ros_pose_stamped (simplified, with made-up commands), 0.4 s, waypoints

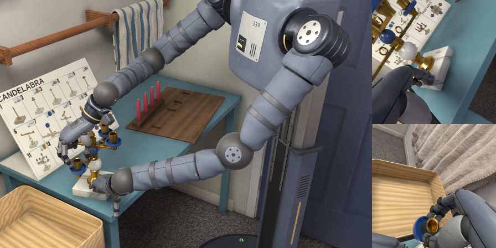R 614 -99 185, 0 0 -100, 100 -2 0, 24, tips 15 25 124, 24 63 125, 7 63 126, -10 40 66, -21 39 59. L 534 -68 31, 12 -18 -98, -9 98 -19, 96, tips 15 12 123, 21 -105 124, 4 -106 125, -13 -107 122, -28 -104 102. Base. Camera 735 935 882, -36 -79 -49, -91 40 3
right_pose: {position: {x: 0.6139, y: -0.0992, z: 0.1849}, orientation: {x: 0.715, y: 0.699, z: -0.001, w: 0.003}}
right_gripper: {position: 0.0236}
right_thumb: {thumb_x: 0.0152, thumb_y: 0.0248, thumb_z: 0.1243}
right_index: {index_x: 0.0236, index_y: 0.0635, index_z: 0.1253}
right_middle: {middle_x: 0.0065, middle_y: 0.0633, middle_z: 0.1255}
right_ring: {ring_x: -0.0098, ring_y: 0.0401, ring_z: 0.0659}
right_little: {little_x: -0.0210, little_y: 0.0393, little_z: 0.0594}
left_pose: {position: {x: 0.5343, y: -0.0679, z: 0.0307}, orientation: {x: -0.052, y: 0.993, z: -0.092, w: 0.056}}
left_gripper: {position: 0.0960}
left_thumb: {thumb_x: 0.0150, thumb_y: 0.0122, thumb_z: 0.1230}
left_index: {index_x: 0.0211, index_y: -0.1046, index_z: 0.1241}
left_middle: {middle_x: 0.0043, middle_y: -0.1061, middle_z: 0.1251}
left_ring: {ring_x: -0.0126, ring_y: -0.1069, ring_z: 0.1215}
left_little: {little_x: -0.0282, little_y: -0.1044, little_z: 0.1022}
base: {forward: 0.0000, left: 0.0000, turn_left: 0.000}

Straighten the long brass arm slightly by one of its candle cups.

right_pose: {position: {x: 0.6173, y: -0.1018, z: 0.1832}, orientation: {x: 0.724, y: 0.690, z: 0.000, w: 0.003}}
right_gripper: {position: 0.0054}
right_thumb: {thumb_x: 0.0173, thumb_y: 0.0497, thumb_z: 0.1173}
right_index: {index_x: 0.0216, index_y: 0.0518, index_z: 0.1219}
right_middle: {middle_x: 0.0055, middle_y: 0.0555, middle_z: 0.1214}
right_ring: {ring_x: -0.0097, ring_y: 0.0401, ring_z: 0.0610}
right_little: {little_x: -0.0202, little_y: 0.0399, little_z: 0.0551}
left_pose: {position: {x: 0.5326, y: -0.0658, z: 0.0212}, orientation: {x: -0.052, y: 0.994, z: -0.076, w: 0.051}}
left_thumb: {thumb_x: 0.0150, thumb_y: 0.0120, thumb_z: 0.1231}
left_index: {index_x: 0.0201, index_y: -0.1001, index_z: 0.1261}
left_middle: {middle_x: 0.0042, middle_y: -0.1016, middle_z: 0.1269}
base: {forward: 0.0001, left: 0.0000, turn_left: 0.000}
